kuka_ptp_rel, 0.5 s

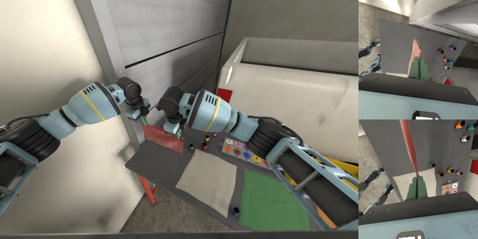R joints 88 6 -74 81 64 -104 6, 499 2 225, 15 -8 -99, 88 -44 17, 2. L joints 91 29 -74 77 75 -89 109, 588 173 226, 16 -7 -98, 88 -44 18, 2. Torso joints 500. Base. Head -1 40. Camera 121 -1 635, 77 -1 -64, -1 -100 0

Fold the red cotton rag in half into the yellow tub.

R: PTP_REL {A1 -0.06, A2 0.34, A3 0.08, A4 0.41, A5 0.05, A6 0.00, A7 0.05}
R: GRIP(1.0)
L: PTP_REL {A1 0.08, A2 -0.19, A3 -0.06, A4 0.04, A5 -0.07, A6 -0.10, A7 0.22}
L: GRIP(0.0)
SET_base({forward -0.9, left -4.5, turn_left -0.47})
